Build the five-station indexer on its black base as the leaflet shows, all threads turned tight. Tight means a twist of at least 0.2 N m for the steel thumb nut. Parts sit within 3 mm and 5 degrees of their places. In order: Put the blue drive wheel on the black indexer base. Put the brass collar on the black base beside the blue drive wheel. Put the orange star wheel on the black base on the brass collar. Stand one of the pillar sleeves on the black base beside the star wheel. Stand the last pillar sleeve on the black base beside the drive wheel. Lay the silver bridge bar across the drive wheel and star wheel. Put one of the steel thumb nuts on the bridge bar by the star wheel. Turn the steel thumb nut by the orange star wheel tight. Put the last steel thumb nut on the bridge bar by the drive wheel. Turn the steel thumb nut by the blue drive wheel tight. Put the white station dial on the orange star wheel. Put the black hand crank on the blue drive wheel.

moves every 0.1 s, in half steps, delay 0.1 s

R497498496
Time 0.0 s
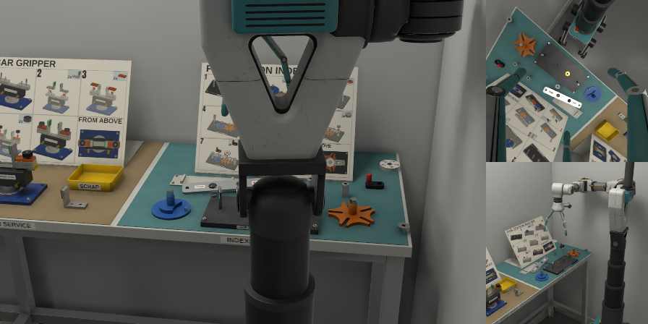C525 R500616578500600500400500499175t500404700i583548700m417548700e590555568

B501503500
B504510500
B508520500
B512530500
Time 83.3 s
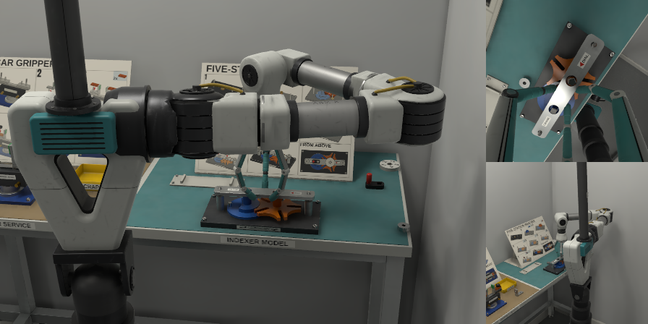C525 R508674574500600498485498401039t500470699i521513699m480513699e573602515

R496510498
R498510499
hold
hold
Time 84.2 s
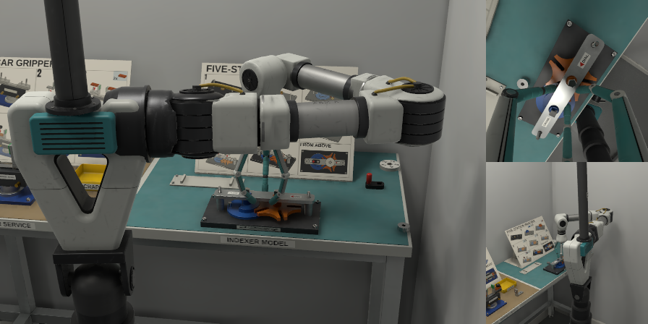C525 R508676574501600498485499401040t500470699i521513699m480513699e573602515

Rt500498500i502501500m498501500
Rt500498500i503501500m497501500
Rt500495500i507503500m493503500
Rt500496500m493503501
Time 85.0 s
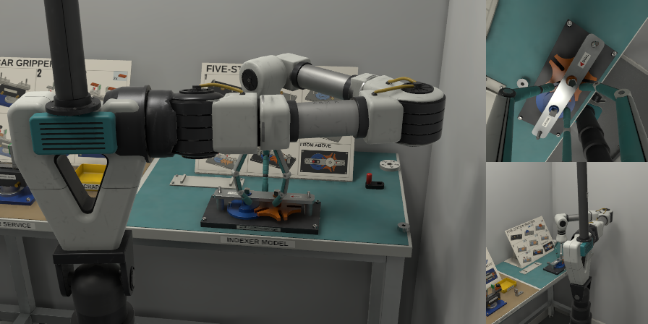C525 R508676574501600498485498401056t500465699i530517700m470517700e573602515

R499460497t500503500i497498500m503499500
R509438495500496500500t500505500i495497500m505498500
R524424492500486500500t500505500
R562430484500468500500t500505500i496498500m503498500e501492425
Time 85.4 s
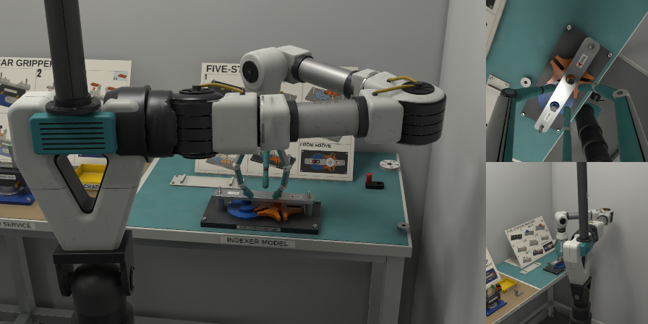C525 R510669574500600499487499401047t500469699i526515700m475515700e573601514

R599444475500448500500t500504499i495497499m505497499e495492388
R632468467500430500500t500502500i499499500m501499500e488490358
R650486463500420500500e481490350
R659504463500416500500e475494356
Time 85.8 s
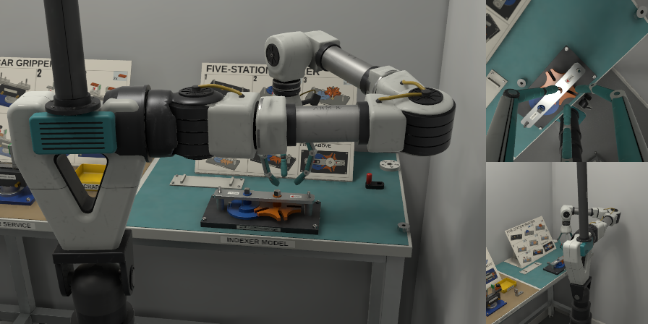C525 R527662570500600499518499402041t500473699i523513699m477514699e572600496

R664514463501414498500i501501500
R664524463501414498500
R662532462501414498500
R662538462503414499500e474500427
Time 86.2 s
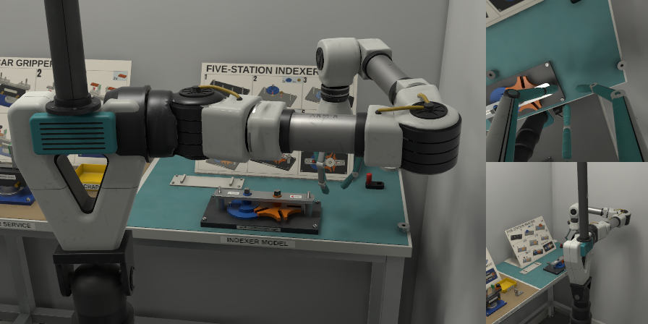C525 R553666565500600499559499419042t500473699i524514699m477514699e568599478

R659544463503414499500e479504447
R652550464500418500500e486508464
R639556466501424498500e492506480
R609554474501442498500e496506489
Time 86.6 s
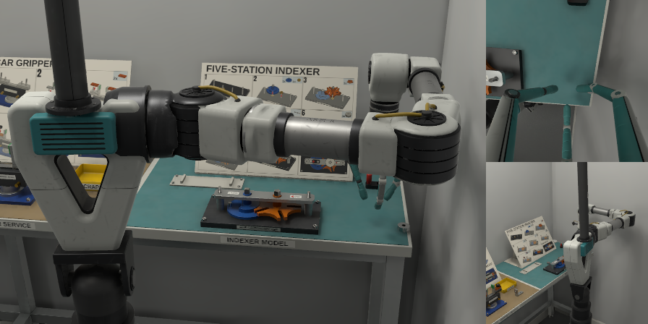C525 R577673560499600500588500452042t500473699i524514699m476514699e565599472

R577548480501458498500e499506497
R542532487
hold
R505504498
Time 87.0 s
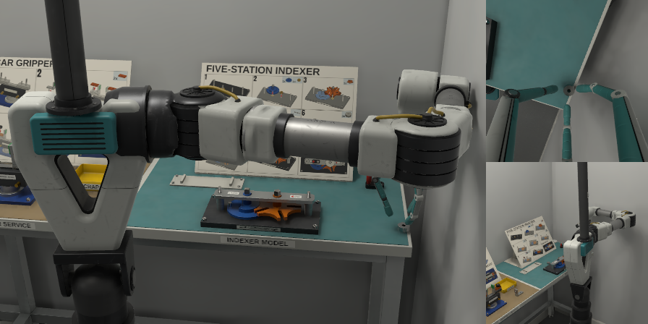C525 R587680558500600500595500468042t500473699i524514699m476514699e565600471

hold
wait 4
R497496501
hold
hold
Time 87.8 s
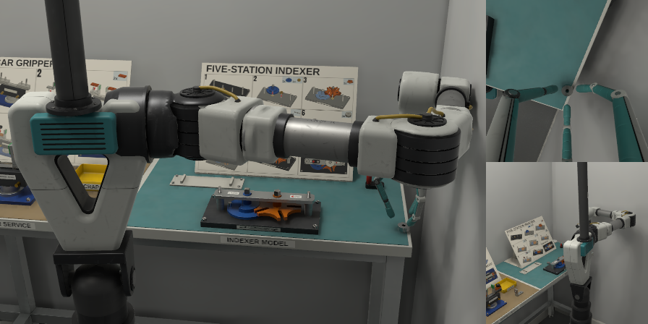C525 R587680558500600500595500469042t500473699i524514699m476514699e565600471

hold
R498508499
R498520499
R498530499
R498534499t500502500i498499500m502499500
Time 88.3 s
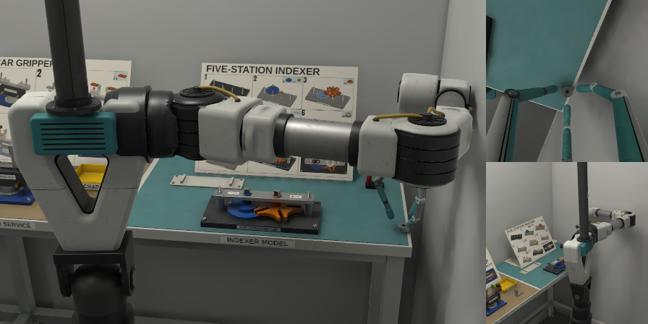C525 R587682558500600500595500469042t500473699i524514699m476514699e565600472

R498530499t500505500i496498500m504497500
R498522499
R498512499t500505500i496498500m504497500
Rt500505500i496498500m504498500
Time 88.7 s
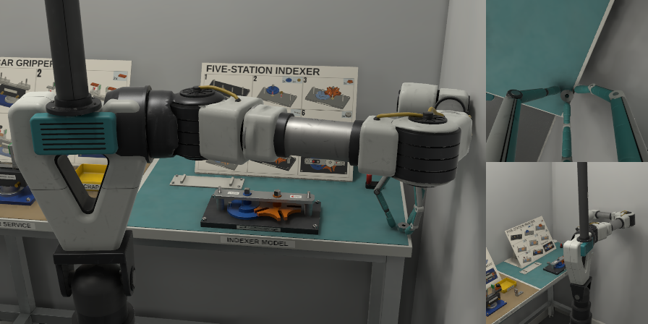C525 R587686558500600500595500469033t500478699i520512699m480511699e565600472

Rt500505500i496497500m504498500
Rt500505500i496497500m504498500
Rt500499500i496498500m504498500
Rt500499500i496498500m500500499
Rt500504499i496498499m505497499
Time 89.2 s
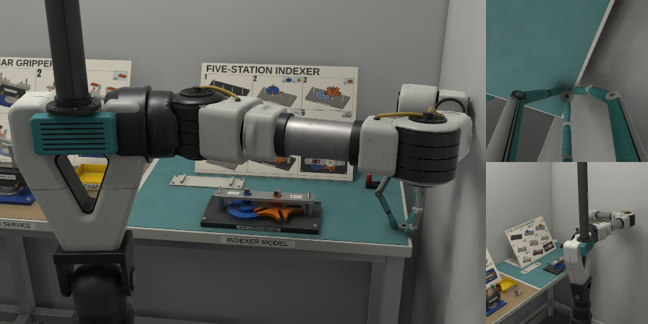C525 R587687558500600500595500469024t500481700i516509700m484509700e565600472

Rt500509497i491495496m510494496
R494496499500496500500t500509497i490495496m511494496
R483482503500484500500
R462466508500466500500t500507498e501504503
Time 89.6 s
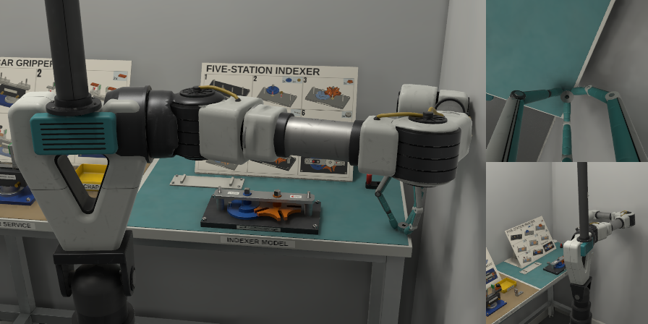C525 R587687558500600500595500470022t500483699i515509699m484509699e565600472

R429446518500432500500i491494497e502502505
R397432527500400500500e504502506
R372426533500374500500e508500520
R357426536500360500500t500508498i489494496m511494496e513502533
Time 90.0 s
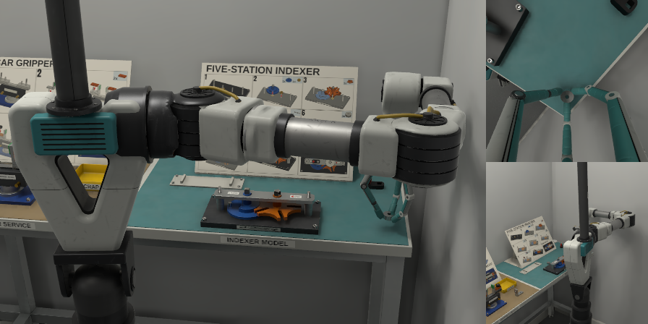C525 R576679561500600500600500506022t500483699i515508699m485509699e565600472

R350430537500352500500t500509498i488493496m512493496e516500544
R347438538498350499500t500510497i486493495m514492495e522504560
R350448537498350499500i486492495e524502570
R358458535497358501500m515492495e524504577
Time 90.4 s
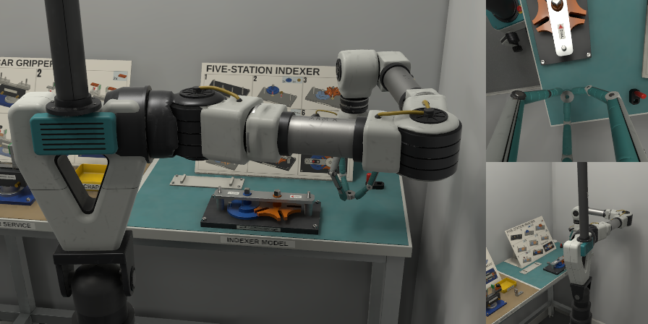C525 R554669567501600501567499574021t500484699i514509699m485509699e568600478

R382478526499382502500e518504567
R412496519499414502500e513502551
R446504509499448502500t500508498i488494496m512492496e506506532
Rt500506499i490495497m510494497e502500514
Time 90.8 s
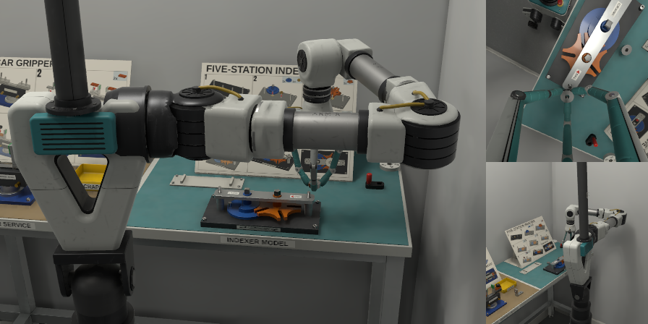C525 R535666572501600500509500600021t500484699i515508699m485510699e571601491

hold
Rt500507498
hold
R498498499
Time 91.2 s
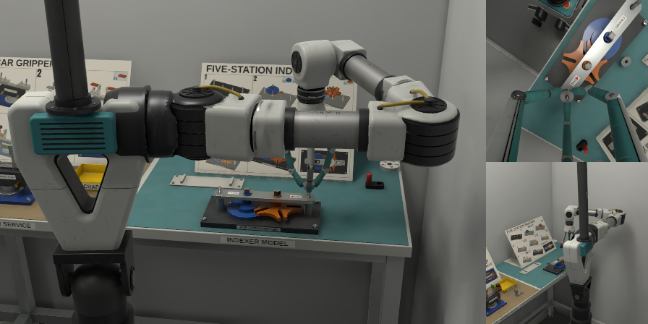C525 R534667572500600500505500600022t500483699i515509699m485509699e571601492

hold
R498502499
R498504499
R498508499
R496508498
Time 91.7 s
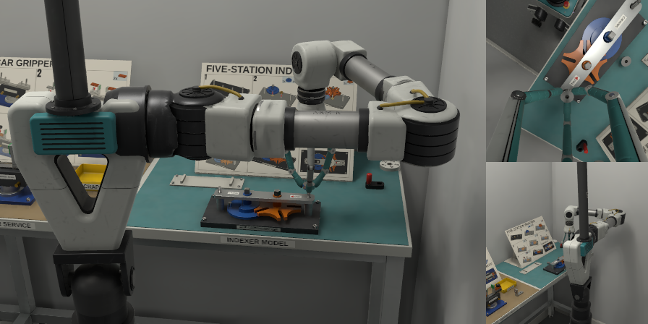C525 R534667572500600500505500600022t500483699i515509699m485510699e571601492

R496508498
R497508496
hold
hold
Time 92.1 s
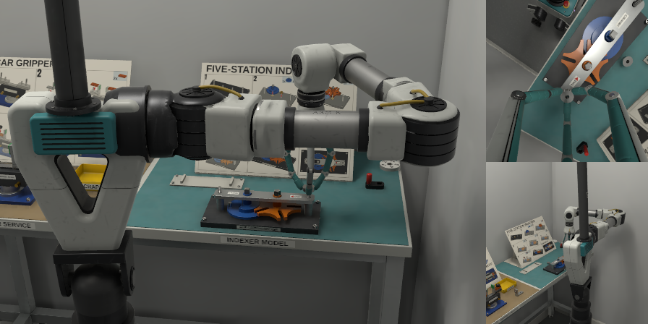C525 R534669572500600500505500600022t500483699i515509699m485510699e571601492

hold
R498498499i490496497m511494496
hold
hold
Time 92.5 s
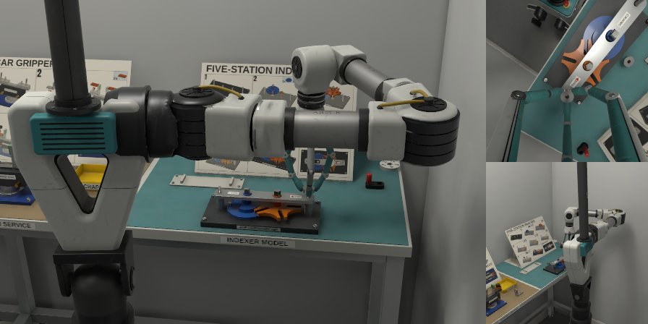C525 R534670572500600500505500600022t500484699i515509699m485510699e571601492

hold
R496502498
R496506498
R496508498
R496506498500508500500
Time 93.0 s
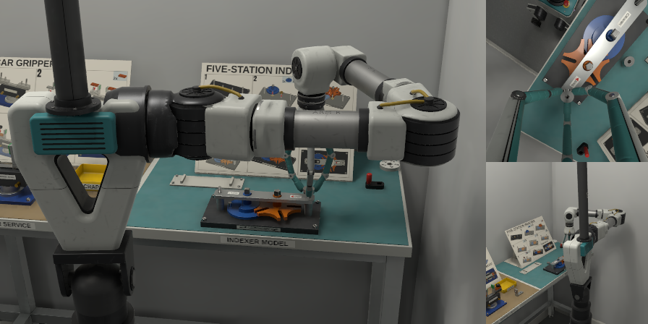C525 R534670572500600500505500600022t500484699i514509699m485510699e571601492

R496504498500548500500
R496500498500594500500i490495497m512494496e499500493
R496500500500632500500t500508497i489495496m513493495
R497500501500652500500t500509498i487494496m514492495e500504496
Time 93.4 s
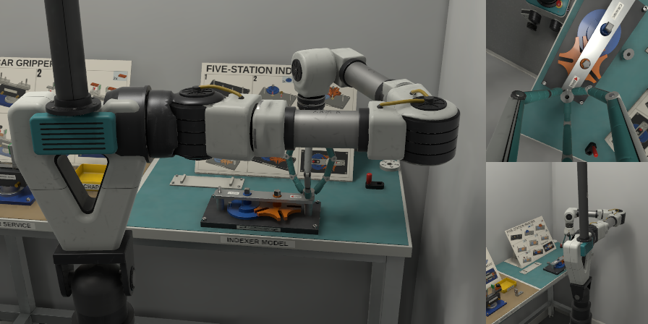C525 R534671572500600500532500595022t500484699i514509699m485510699e571600492

R497498501500660500500t500510497i486493495m516491494
R497498501501664498500
R497500501501664498500i486494495m515491494e500500496
R497498501501664498500
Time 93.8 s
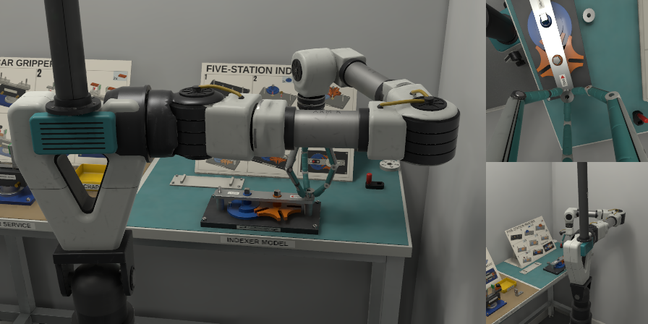C525 R534671572500600500592500539021t500484699i514509699m485510699e571600492

R498498499502664501500
R498498499502666501500e498502490
R498498499502666501500
R498498499500666500500
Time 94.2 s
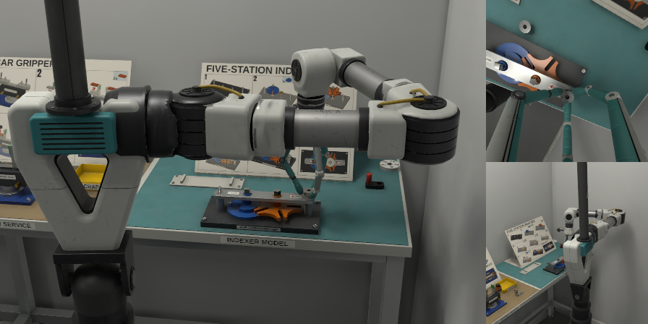C525 R534671572500600500589500455021t500484699i514509699m485510699e571600492

R498498499500664500500
R498500499500664500500e499502497
R498500499500664500500
R499498497500664500500
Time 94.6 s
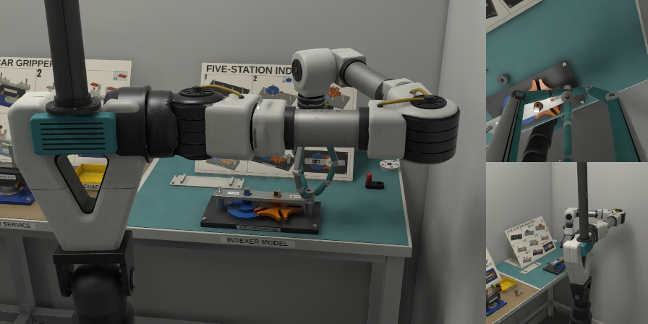C525 R534671572500600500523500403021t500484699i515509699m486510699e571600492

R499498497500664500500
R499498497500664500500e498502495
R497498496500666500500
R497498496500666500500i486495495
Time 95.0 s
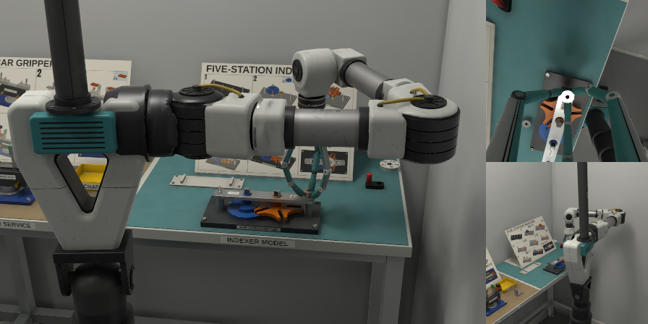C525 R535671572500600500449500414021t500484699i515509699m486510699e571600492

R497498496500664500500
R497498496500664500500e498502495
R496498498500664500500t501509497i484495495m514490494
R496498498500664500500
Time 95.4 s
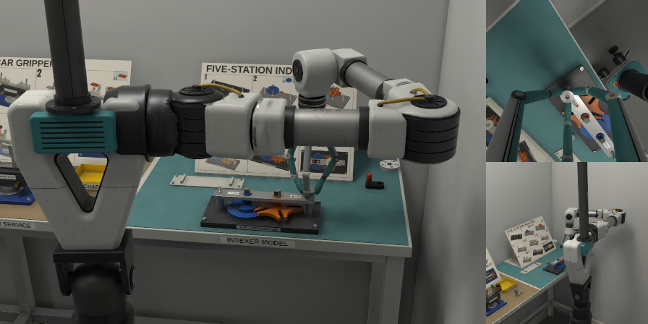C525 R535671572500600500401500484021t500484699i515509699m486510699e571600491

R496498498500664500500
R496498498500658500500e499502493
R496498498500618500500
hold
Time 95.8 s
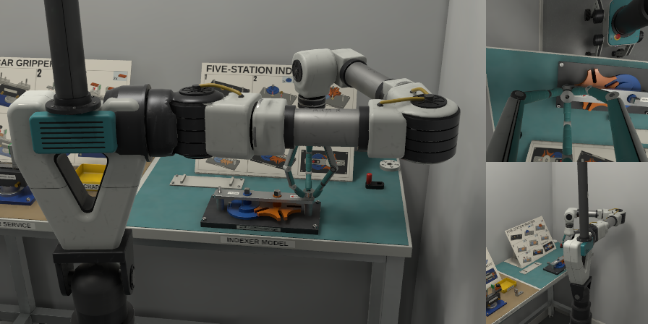C525 R535671572500600500430500571021t500484699i514509699m485509699e571600491

Rt501508498i487495496m513493496
Rt501506499i489496497m510494497
hold
Rt501507498
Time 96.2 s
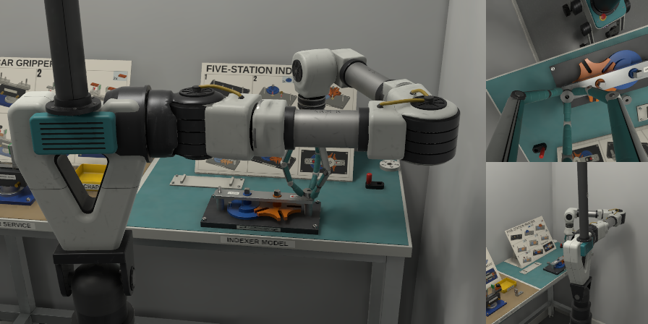C525 R534671572500600500446500584022t500483699i514509699m485510699e571600491

R498498499500492500500t501505498i492497497m508495497
R498498499500452500500t500502499i497499499m503498499
R497496501500404500500t500499500i501500500m499500500
R497496501501364498500t500499500i501500500m499501500
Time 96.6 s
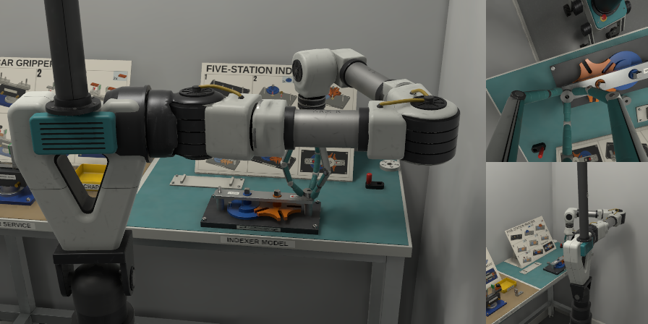C525 R534671572500600500437500578023t500483699i515510699m484509699e571600492

R497496501501344498500t500498500i502500500m499502500e499502497
R496496498500336500500t500498500i502501500m498502500
R496498498500334500500t500497500i503501500m498502500
R496498498500332500500i502501500m499501500e499502493
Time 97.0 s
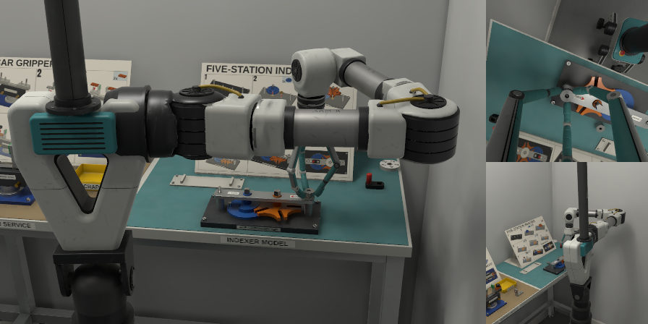C525 R534671572500600500400500508028t500480699i517511699m482511699e571600492

R498498499500332500500t500498500
R499496497500332500500i501500500m499500500
R499496497500332500500e499504493
R498496499500332500500
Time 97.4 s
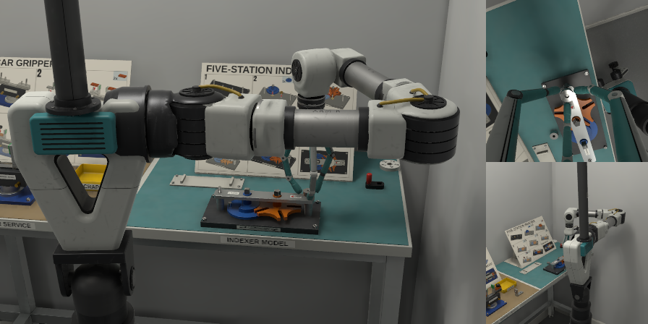C525 R534671572500600500431500428032t500477699i519511699m481512699e571600492

R496498498500332500500
R496498498500332500500
R496498498500332500500e500502491
R497498496500332500500
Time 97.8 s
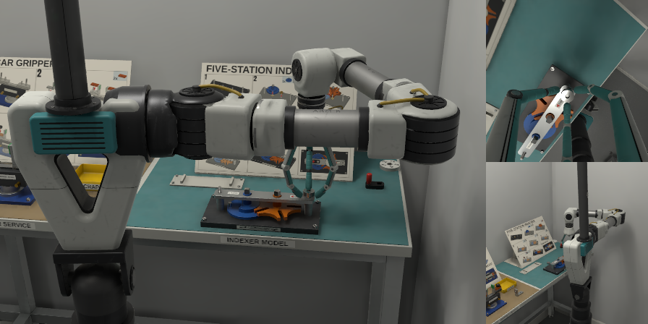C525 R534671572500600500513500401033t500477699i519511699m480512699e571600492

R499498497500332500500
R498498499500332500500e500502491
R498496499500332500500
R498496499500334500500
